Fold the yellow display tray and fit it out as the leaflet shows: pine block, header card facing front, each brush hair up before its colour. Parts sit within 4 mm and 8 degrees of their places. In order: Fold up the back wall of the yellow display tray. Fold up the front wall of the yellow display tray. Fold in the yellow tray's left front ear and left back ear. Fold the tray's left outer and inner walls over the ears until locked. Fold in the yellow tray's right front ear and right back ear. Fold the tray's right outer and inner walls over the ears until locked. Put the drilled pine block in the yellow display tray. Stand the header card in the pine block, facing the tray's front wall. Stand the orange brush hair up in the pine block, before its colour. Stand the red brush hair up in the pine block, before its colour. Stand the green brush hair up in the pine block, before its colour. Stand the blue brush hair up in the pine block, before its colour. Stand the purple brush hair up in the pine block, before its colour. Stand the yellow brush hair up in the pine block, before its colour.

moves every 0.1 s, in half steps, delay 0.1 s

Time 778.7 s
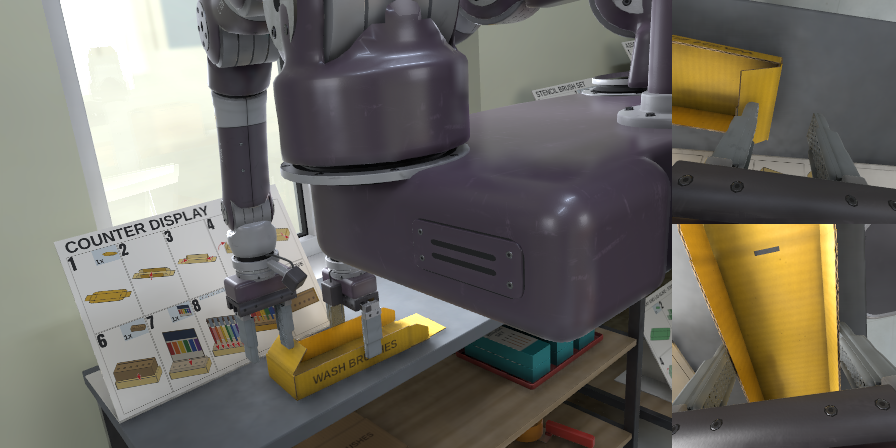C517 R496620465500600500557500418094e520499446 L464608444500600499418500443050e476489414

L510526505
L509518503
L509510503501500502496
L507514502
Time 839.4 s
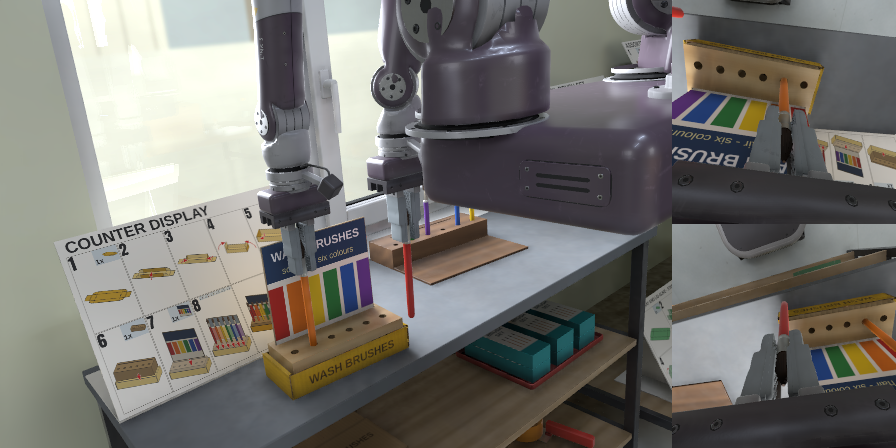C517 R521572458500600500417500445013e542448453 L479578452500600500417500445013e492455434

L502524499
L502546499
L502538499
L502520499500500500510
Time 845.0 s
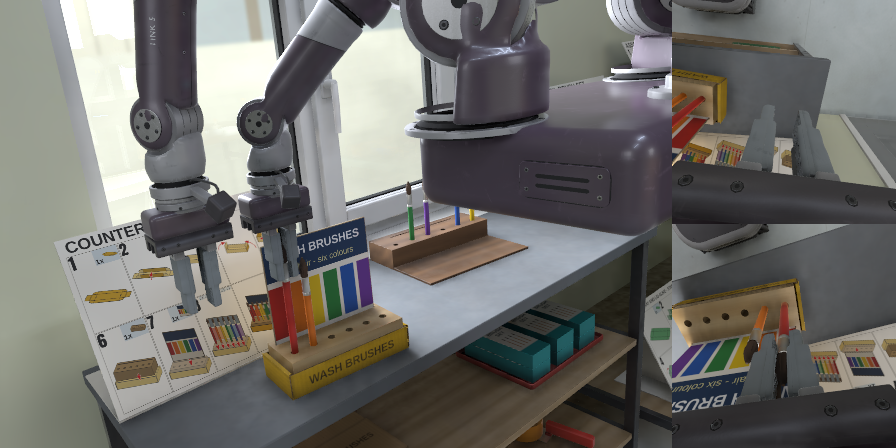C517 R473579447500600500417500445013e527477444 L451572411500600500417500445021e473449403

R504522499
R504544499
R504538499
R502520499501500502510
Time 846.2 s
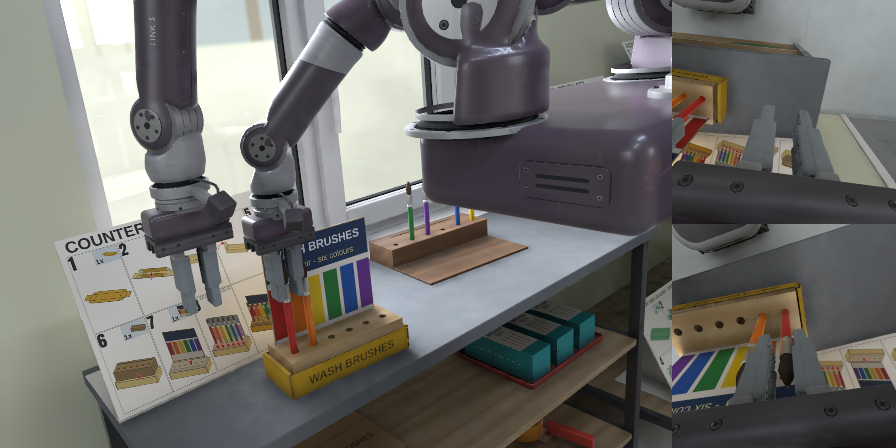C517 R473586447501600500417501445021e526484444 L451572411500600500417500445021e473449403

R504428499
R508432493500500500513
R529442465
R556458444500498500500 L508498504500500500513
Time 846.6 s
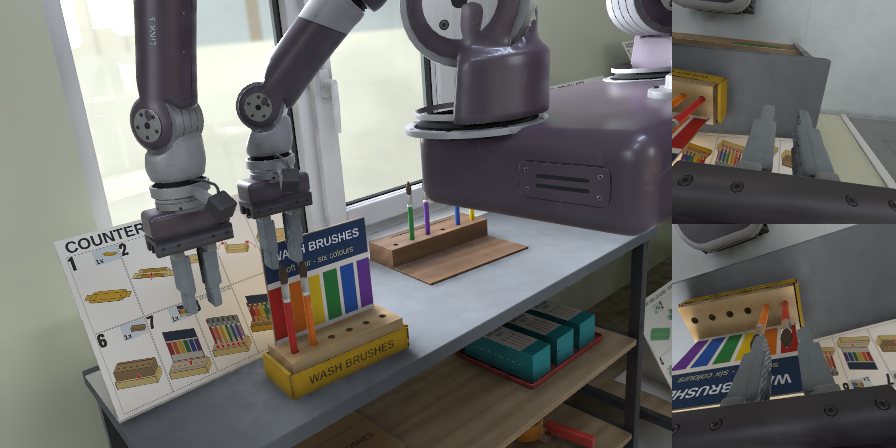C517 R474572445500600500417500445034e528472443 L451572411500600500417500445021e473449403

R580478474 L538498519500498500500
R595494522499496498500 L570498541
R600502550 L584496553501496502500
R599504558499496498500 L587498554500496500500
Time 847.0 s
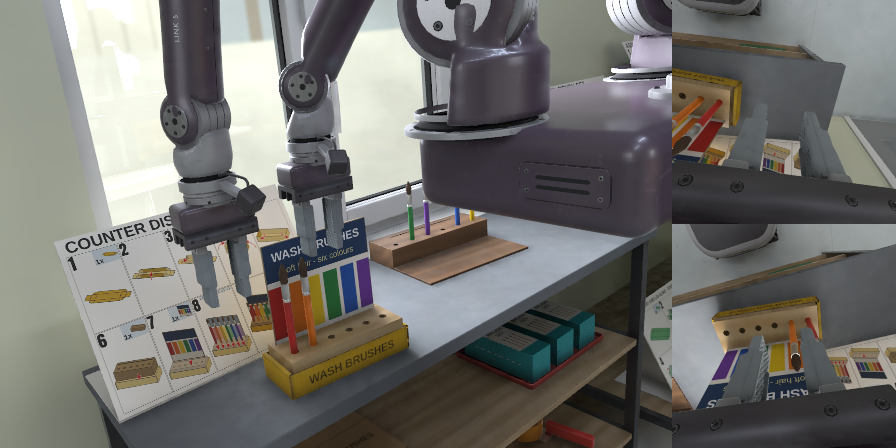C517 R492568443499600500418500443034e535457441 L460572417500600500418500443034e476448408

R596504557499496498500 L584498551
R596506555500496500500 L581498549502496499500
R598506555502496499500 L585500548
R598506557501496497500 L585498548500496500500
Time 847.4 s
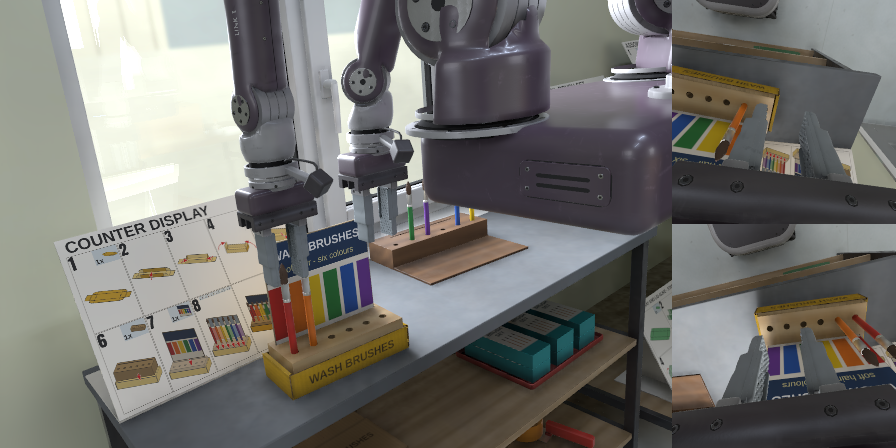C517 R513569456499600499420499440034e541449450 L478572429500600500419500441034e487446419

R599506558501494497500 L586498550500496500500
R597506559e524486555 L584498553500496500500e572502542
R596506557502496499500 L582498553e576502534
R591504553502496499500 L582496551500496500500e577502532
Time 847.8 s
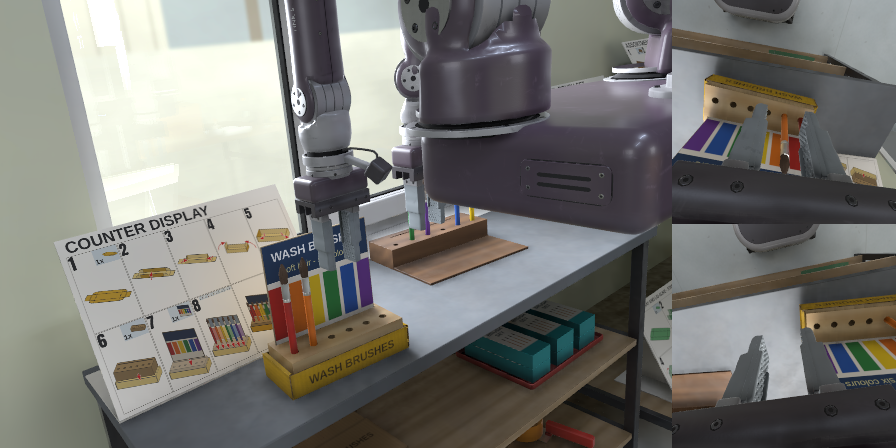C517 R533571468499600500422499438034e547446461 L497572440500600500421500439034e500446430

R559502532 L582496551e576502528
L577496549500498500500e571502523
L548496531500498500500e544502511
Le515500501
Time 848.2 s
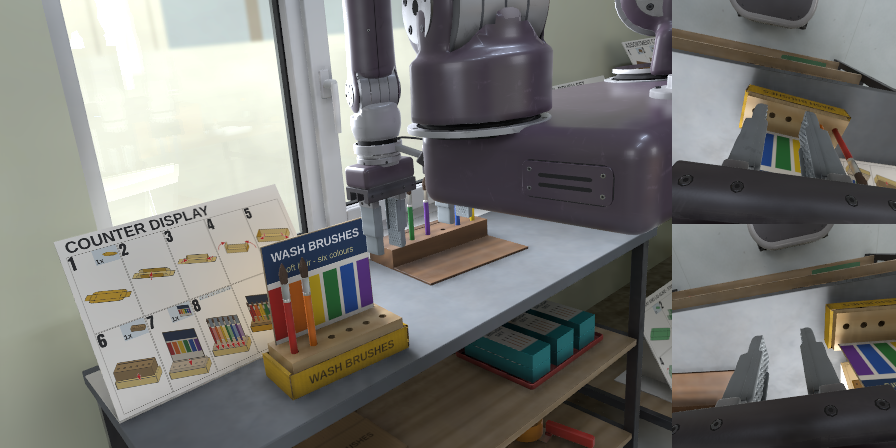C517 R543571474499600500423500437034e552445469 L513572450500600499422499437034e515446437

hold
hold
hold
hold
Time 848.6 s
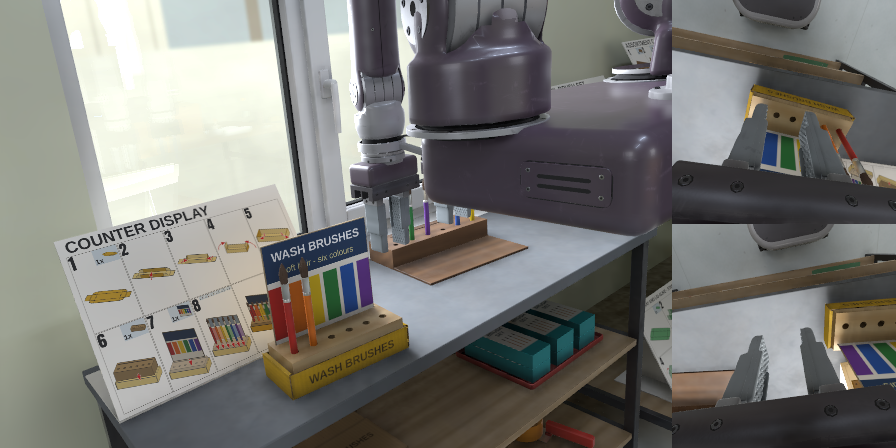C517 R543571474500600500423500437034e552445469 L514572451500600500423500437034e517446437

hold
R502498499
L501498497
hold
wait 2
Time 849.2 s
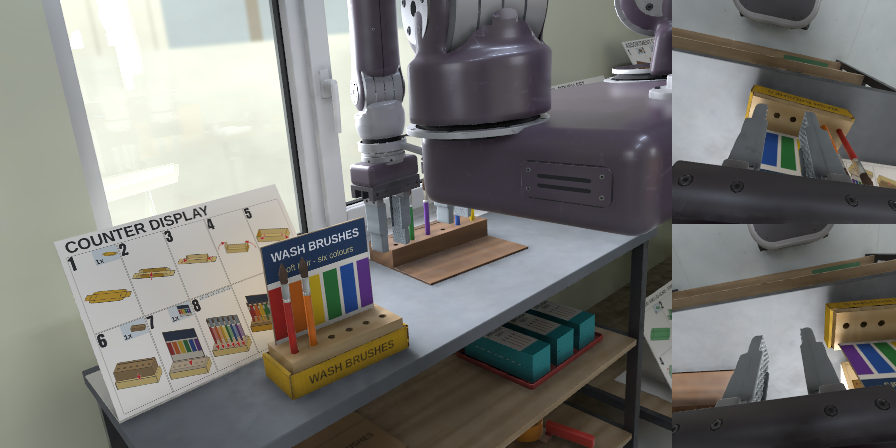C517 R543571474500600500423500437034e552445469 L514572450500600500423500437034e517446437

B501495500
B503485500
B505475500
B506466499
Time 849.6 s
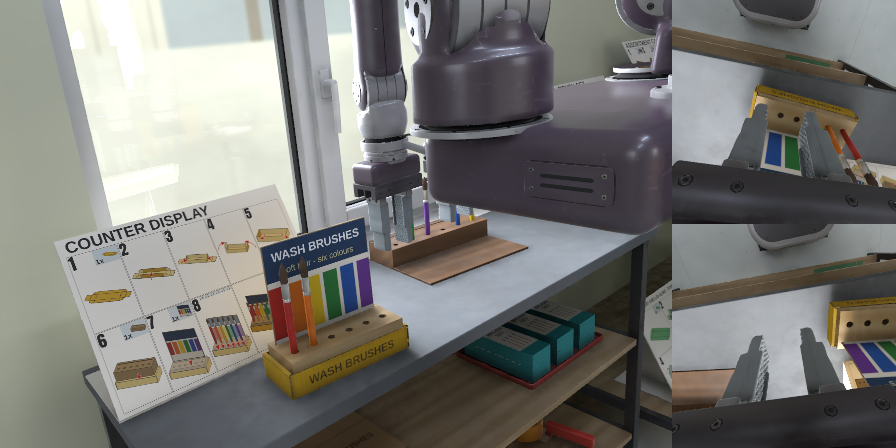C517 R544571475500600501423500437034e554445471 L515572452501600500423500437034e519446439

B508457499
B510450499
B511444499
B511439499
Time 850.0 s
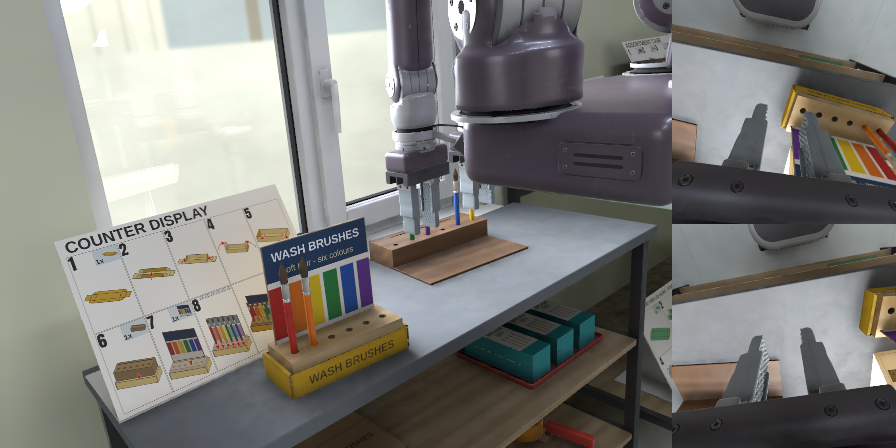C517 R559571493500600500422500437034e566445485 L530572470500600500422500437034e531446454

B512436499
B512434499
R504500501 B512436498
B512438498
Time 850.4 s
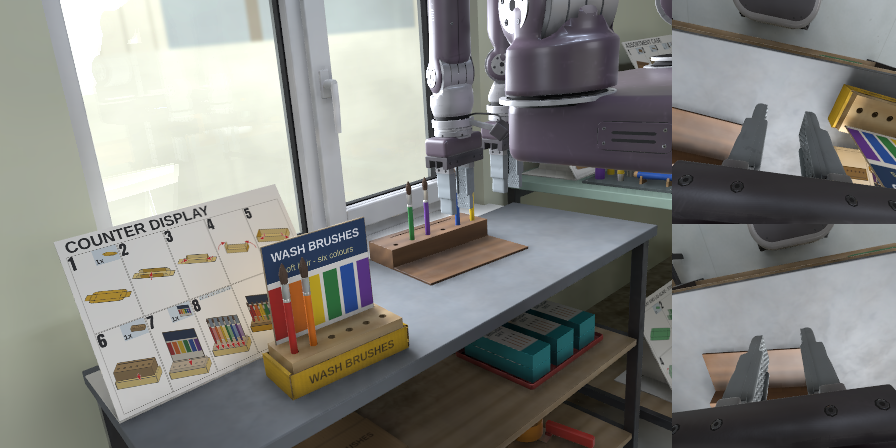C517 R578571515500600500422500437034e585445507 L549572492500600500422500437034e550446476

B511441499
B510447499
B509453499
B507461499
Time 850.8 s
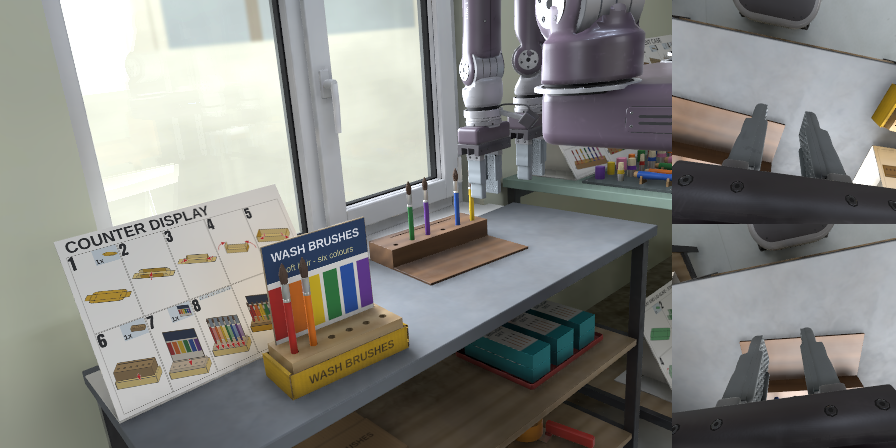C517 R595571535500600500422500437034e602445527 L566572512500600499422500437034e567446496

L498500494 B505470500
B504481500
B502491500
hold
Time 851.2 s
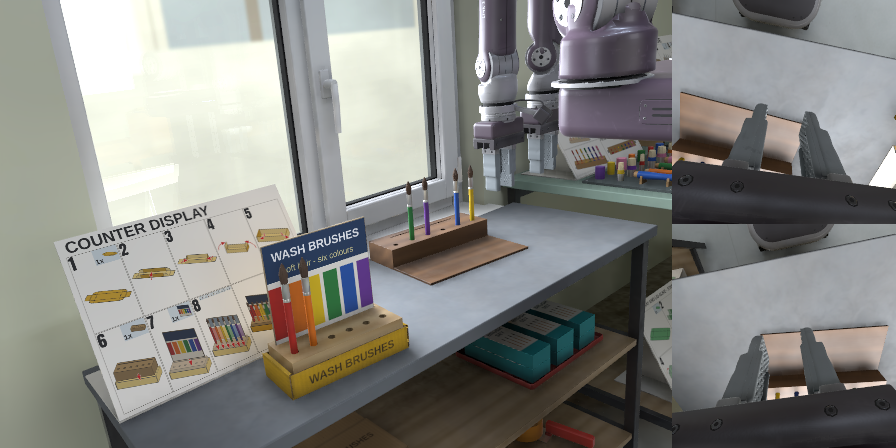C517 R603571544499600500422499437034e611445538 L574572521500600499422499438034e576446507

hold
hold
hold
hold
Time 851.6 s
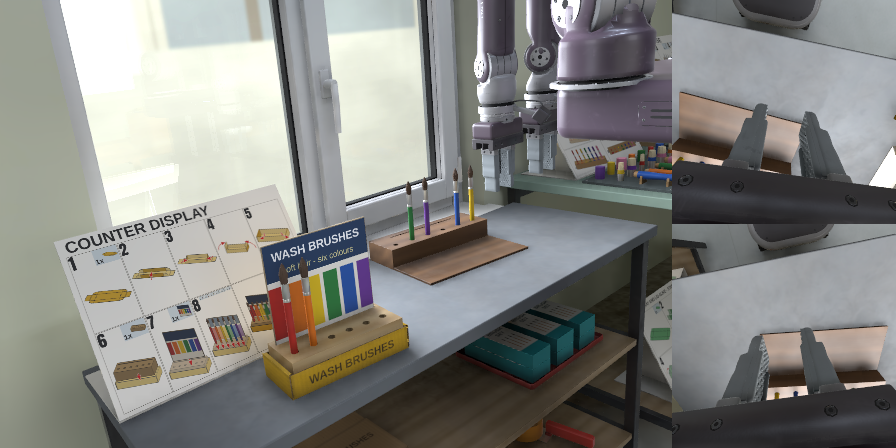C517 R603571543500600500422500437034e612445538 L573572520500600500422500438034e577446507

hold
hold
hold
R478510528500502500500 L476508531500502500500
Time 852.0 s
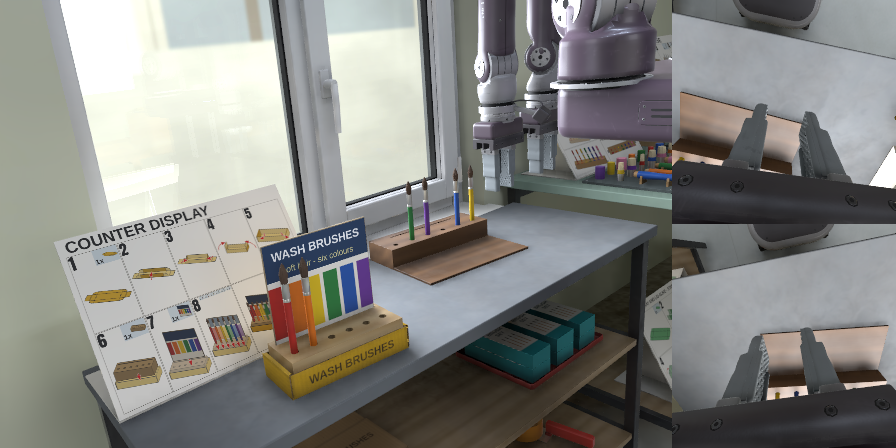C517 R603571544500600500422500437034e612445538 L573572521500600500422500438034e577446507

R456520560500504500500 L452518566500504500500
R448526574500506500500 L439524578500506500500
R446526574500506500500 L439524578501506502500
R449524571500506500500 L442522575503506501500
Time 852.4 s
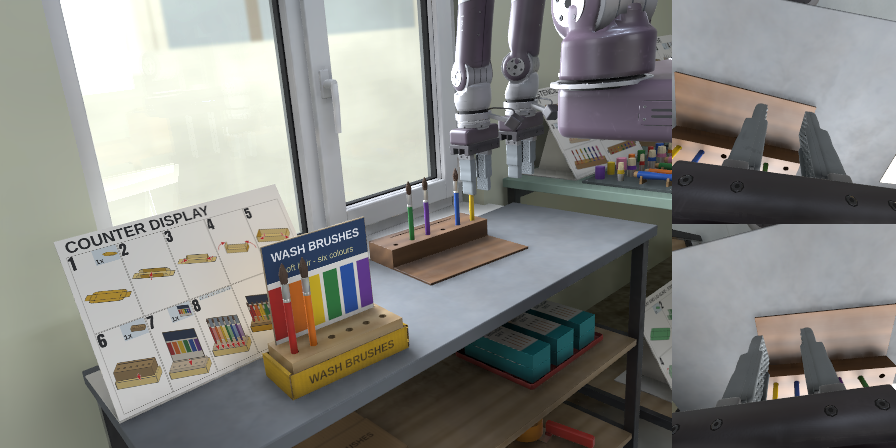C517 R593576556500600500420500440034e610451544 L563576534501600499420500440034e571452511

R451522568503506501500 L444518575503506501500
R449522569503506501500 L442518575501506502500
R449524569503506501500 L442522575501506502500
R447524572503506501500 L442522575503506501500
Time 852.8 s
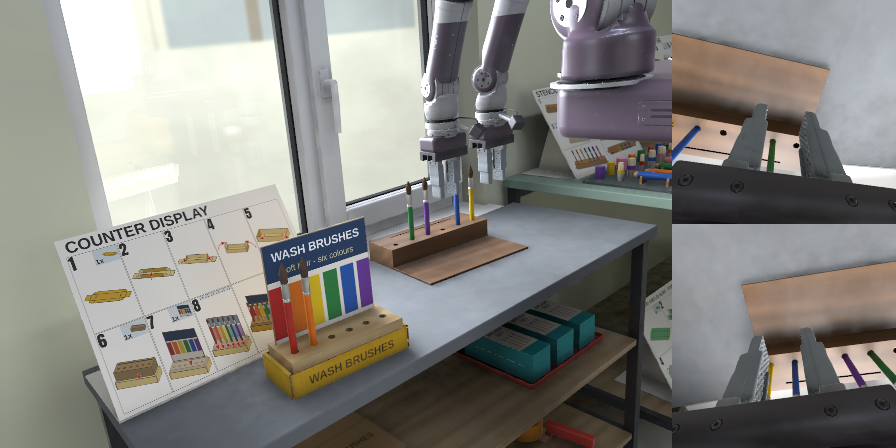C517 R582582572500600499417500444034e607461552 L550581551500600499417500444034e564463517

R452522566501506502500 L445520570503504501500
R472512538 L467512542503502501500
R491502511 L490502514
hold
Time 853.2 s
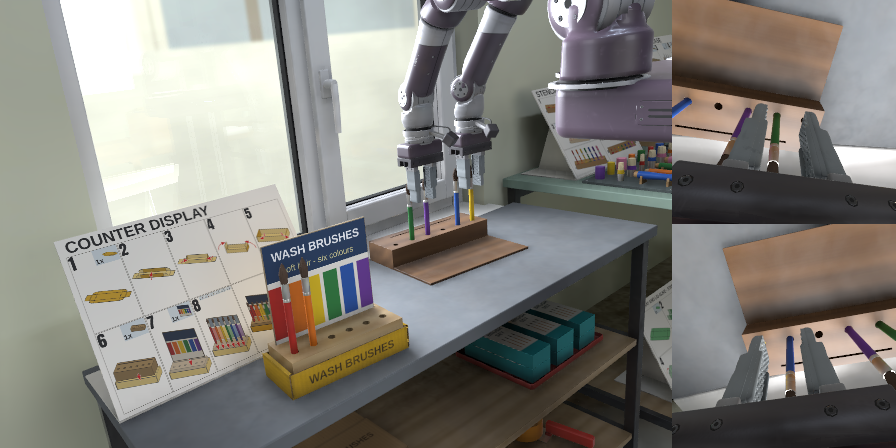C517 R573586584500600499415500447034e605472557 L541585564501600499416500446034e560476520

hold
hold
hold
hold
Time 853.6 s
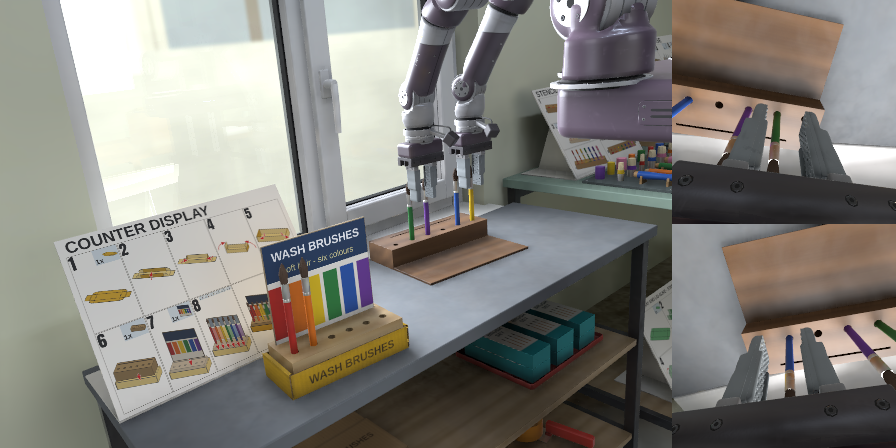C517 R573586583500600500415500447034e605472557 L541585564500600500416500446034e560476520

R499500498 L500498500
hold
hold
hold
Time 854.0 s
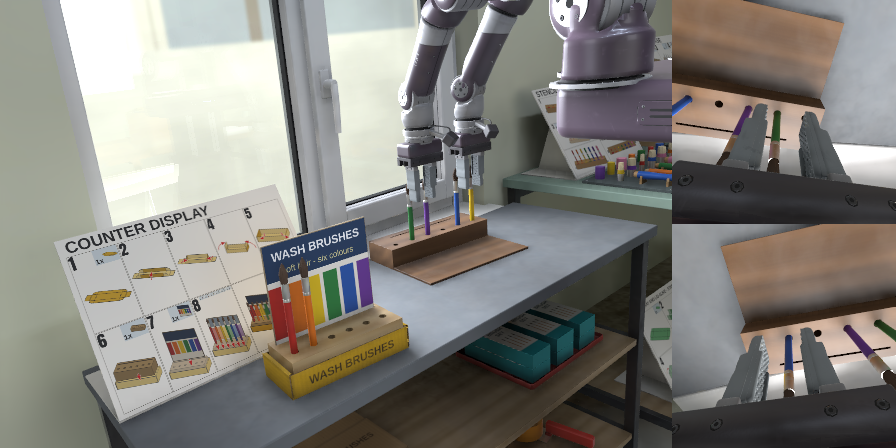C517 R573586584500600500415500447034e605472557 L541585564500600500416500446034e560476520

R485512524501500497500 L487516525
R470524550 L474532548
R467522555 L469528552
R474510544 L472512545
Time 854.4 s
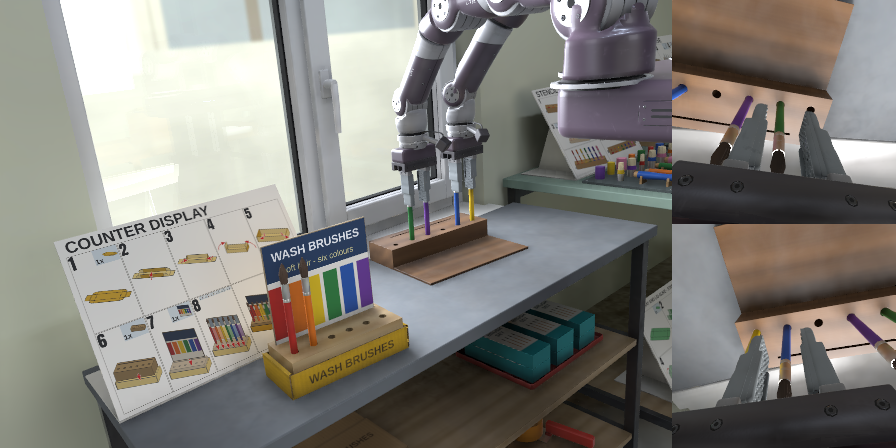C517 R569590590501600500415501447034e604479559 L537589571500600500416500446034e559485522

R486500521 L486502521
R497496503
hold
R502498499501500502475 L501498497501500502475
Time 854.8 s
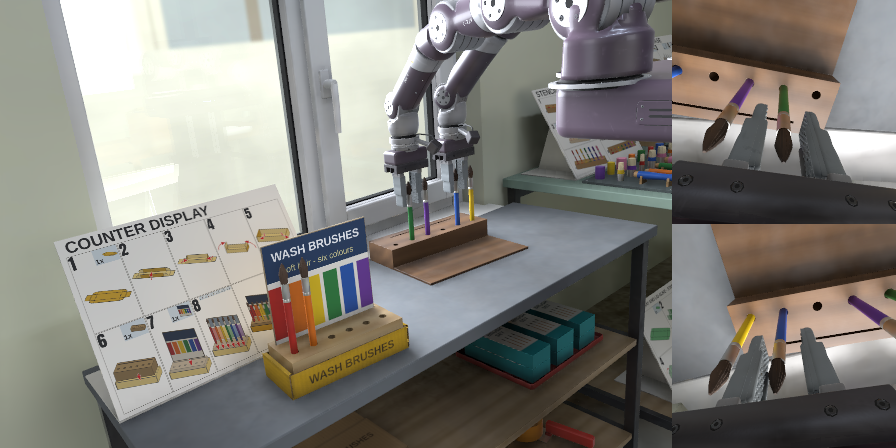C517 R566590595501600500415501447034e604486561 L534590575500600500416500446034e558494523

hold
R502500499 L502498499500500500500
hold
hold
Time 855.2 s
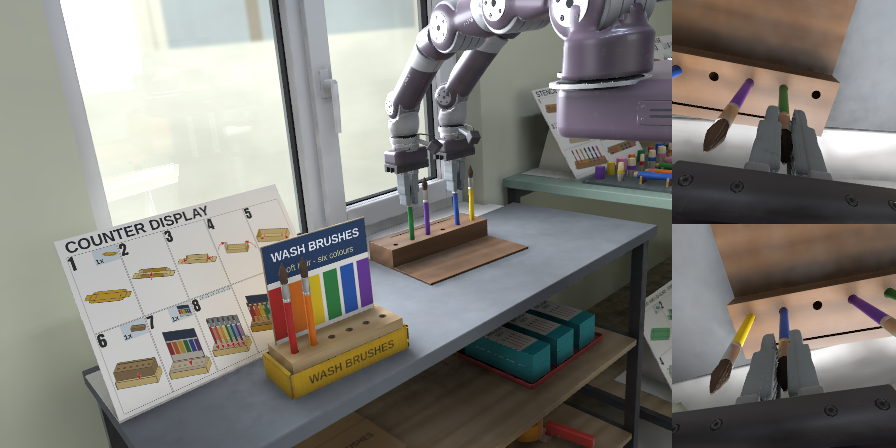C517 R566590595500600500416500447013e604486561 L534590575500600500416500446013e558494523

L501498497
hold
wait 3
L503496495
hold
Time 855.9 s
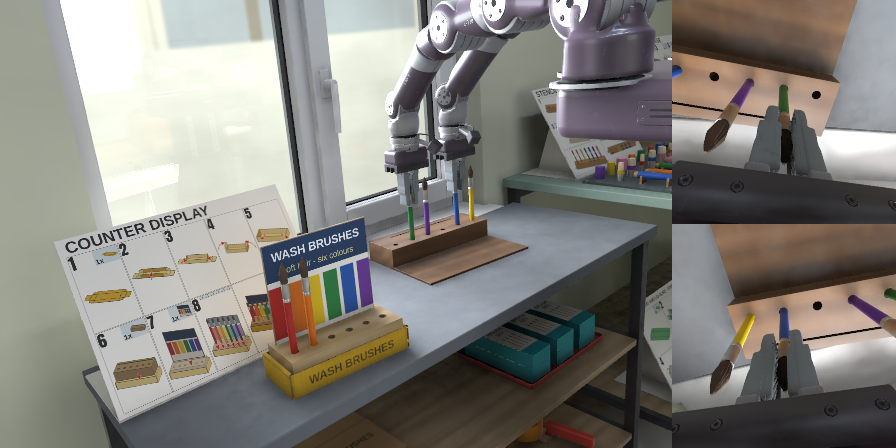C517 R566590595500600500415500447013e604486561 L534590575500600500416500446013e558494523

hold
hold
R501464497 L501460497
R501428497 L503424495
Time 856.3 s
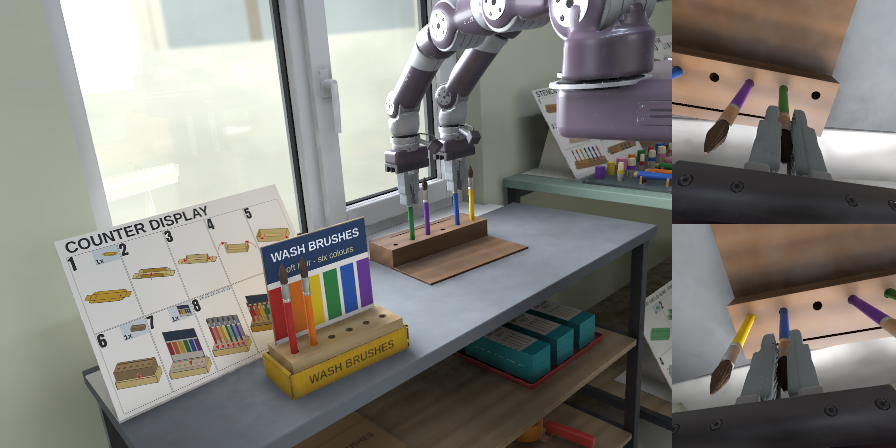C517 R566590595500600500415500447013e604486561 L534589575500600500416500446013e558493523

R503414491 L508412485
R511422475499498498500 L515422470
R523448446499496498500 L527452441497496499500
R533478420 L537484412
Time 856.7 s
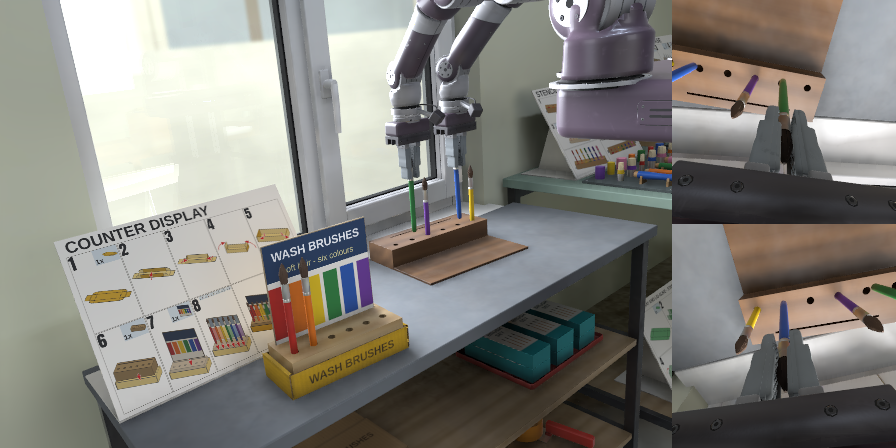C517 R567573591500600501416500446013e606471558 L536572571499600501416500446013e559475520

R539492405500496500500 L543494400500496500500
R540494403499494498500 L545496399500496500500
R541496405 L545496399497496499500
R541498405498496501500 L545498399497496499500
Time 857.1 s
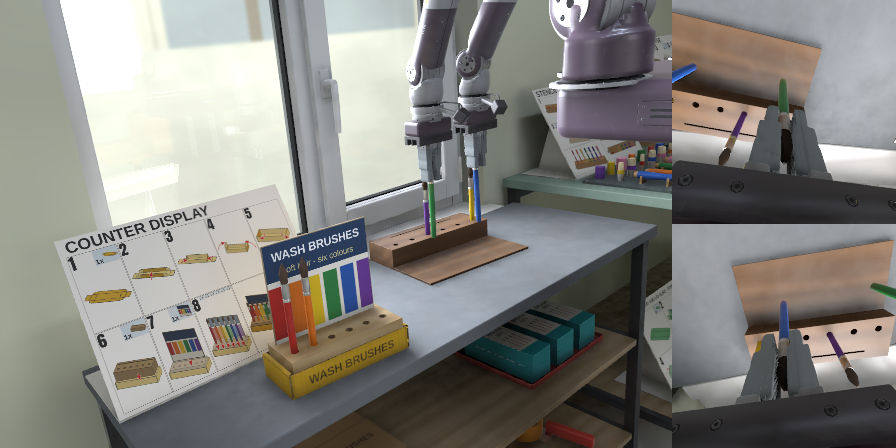C517 R576572571500600501418501443013e607457550 L545572549499600501418500443013e562459513

R540498403498494501500 L545498399497494499500
R540496403 L546498401
R539496405497496499500 L546498401499496498500
R541496405497494499500 L545498399499496498500
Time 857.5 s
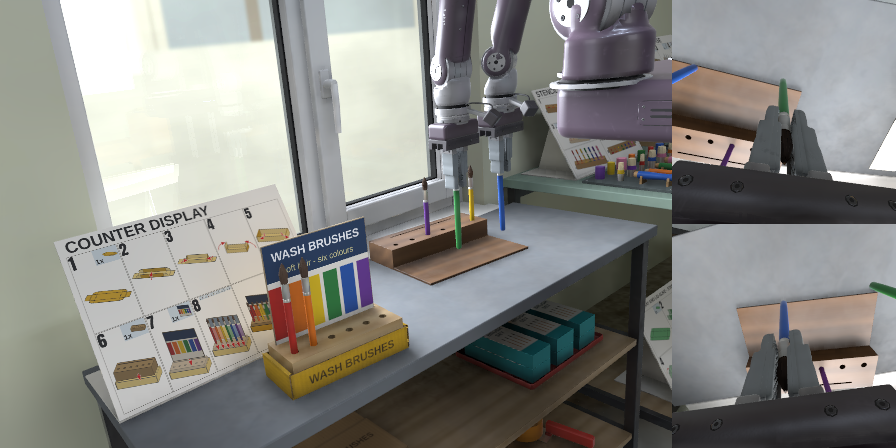C517 R584572550500600501420501441013e607450539 L555572528500600500420500440013e565450507

R540498403 L543498400498496501500
R538498410500496500500e492486448 L542498409498496501500
R524498444e492490469 L526498443
R508498480498498501500 L508500480
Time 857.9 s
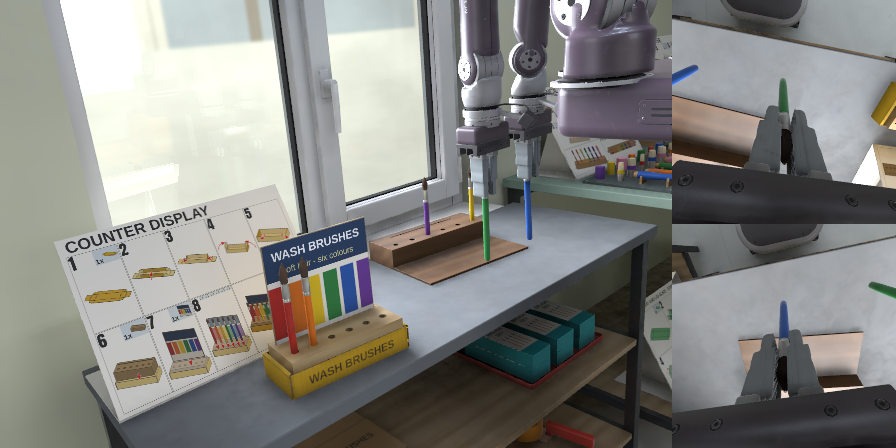C517 R593571531500600501422501438013e606446527 L564571508500600501421500438013e567445500

hold
Le495498510
Le495500510
Le495500510
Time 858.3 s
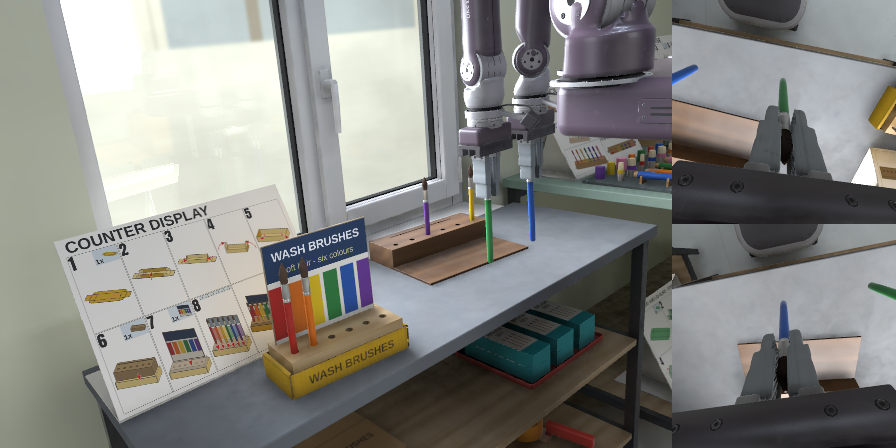C517 R593571531501600500422500437013e606446526 L564572507500600500421500438013e567445500

Le497500511
Le497498509
Le495498510
hold
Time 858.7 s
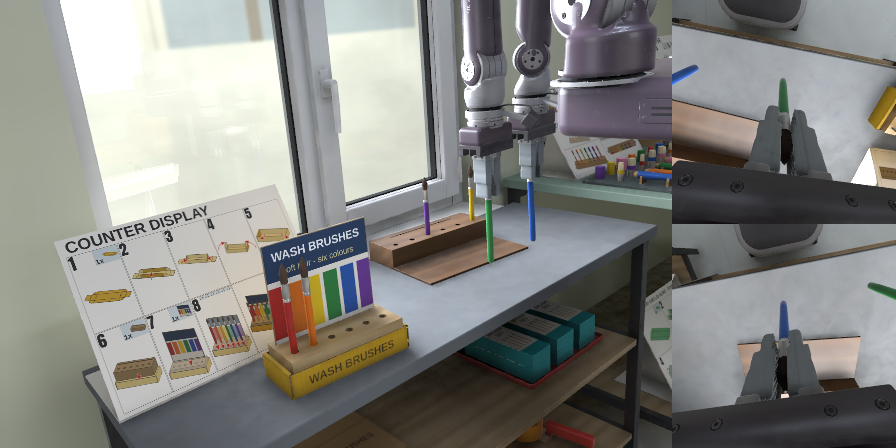C517 R593571530500600500422500437013e606446526 L564572507500600500422500438013e567445500

R502500499 L503500501
Le494500513
hold
Le493498511
Le493498511
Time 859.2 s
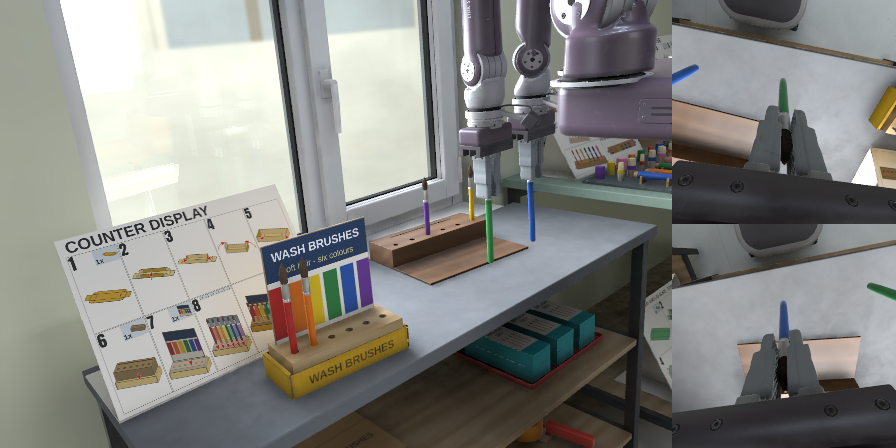C517 R593571531500600500422500437013e606446526 L564572507500600500422500438013e568445500

Le493498511
Le493498511
L502498499500500500500 B499502500
B498510500
B496521500
B494531500
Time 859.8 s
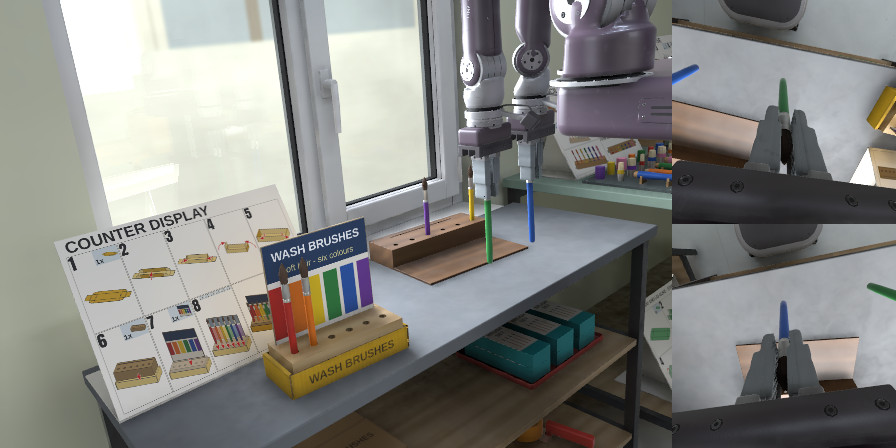C517 R592571529500600500422500437013e604446525 L563572506500600500422500438013e566445498

B491540500
B489548500
B488555501
B488560501
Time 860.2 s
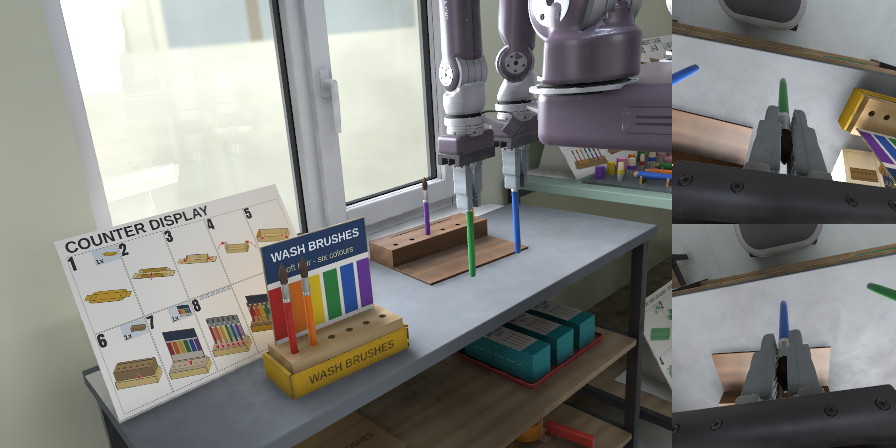C517 R579571513500600500422500437013e594446511 L550572490500600500422500438013e555445485

B487562500
B486564500
B486563500
B487560500
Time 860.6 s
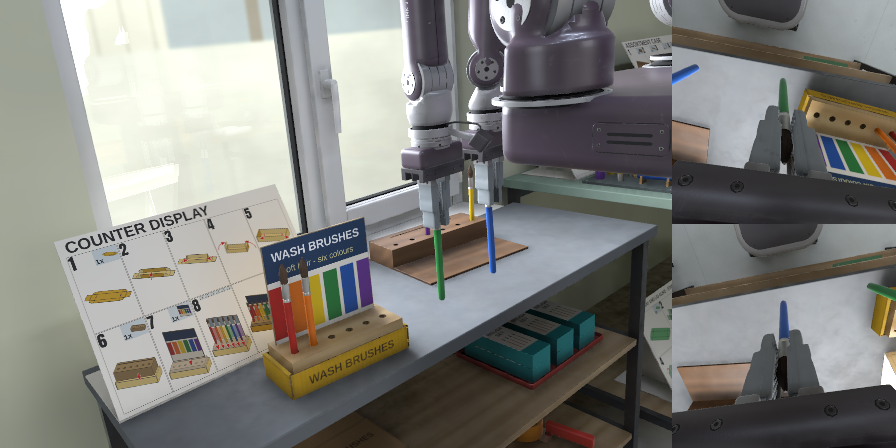C517 R560571491500600500422500437013e576446490 L532572468500600500422500438013e538445463

B488556501
B490550501
B492542500
B493533500
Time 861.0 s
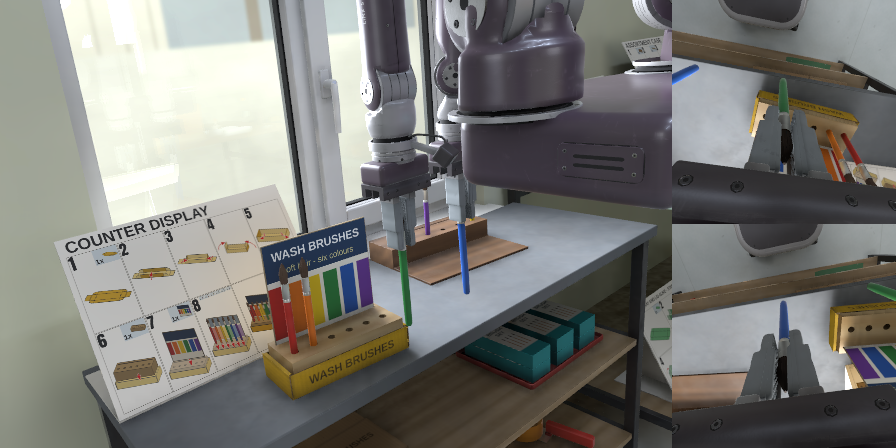C517 R545571472501600501422501437013e559446470 L516572448500600500422500438013e521445443

B495523500
B497512500
hold
hold
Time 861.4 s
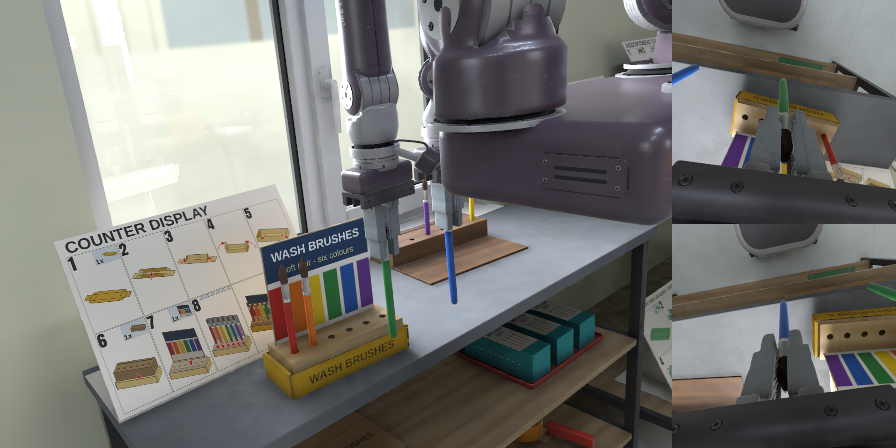C517 R539571465500600501422501437013e553446462 L511572442500600500422500438013e515445435

hold
hold
hold
hold
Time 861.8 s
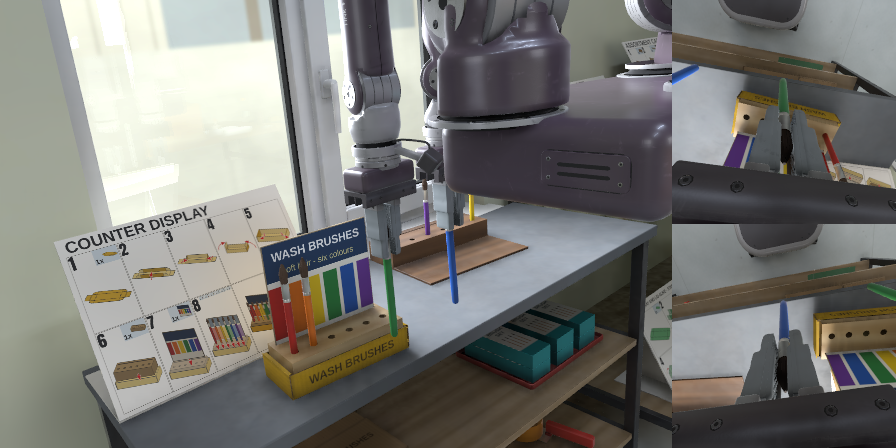C517 R540571466500600500422500437013e553446461 L511572442500600500422500438013e515445435

hold
hold
R487502511500510500500 L478498524500506500500
R475504519498520501500e494506506 L452496545500510500500e480508496
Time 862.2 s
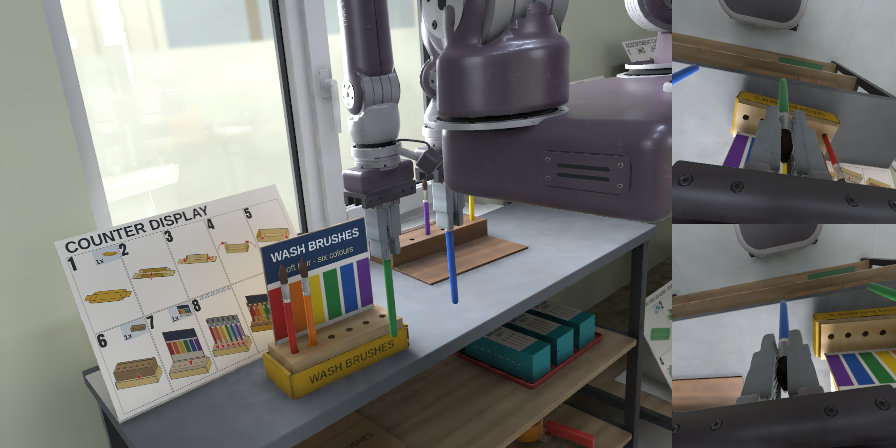C517 R539571466500600500422500438013e553446461 L511572443500600500421500438013e515445435

R482502514498514501500e493506511 L444498554500510500500
R493500504501504502500e497500503 L445500558501508502500
Re497498499 L452502560
L459502555501502502500
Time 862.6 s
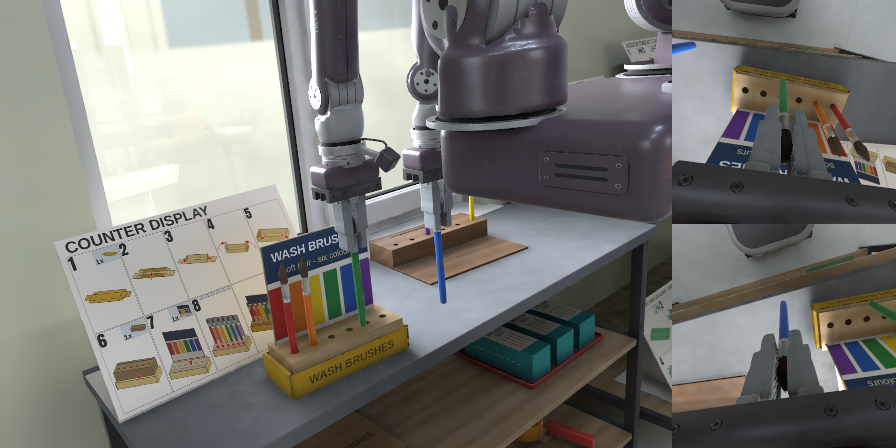C517 R536572468500600500417500445013e551447463 L498572455500600499417500444013e509448436

L478500535
hold
L501498502
L502498499
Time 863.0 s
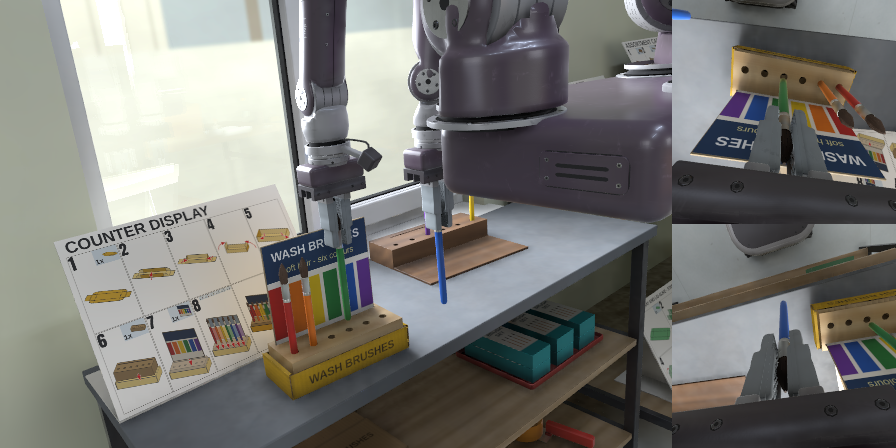C517 R536572468500600500417500445013e551447463 L494572462500600500417500444013e507451439

hold
R502498499
L503498497
R504496499
hold
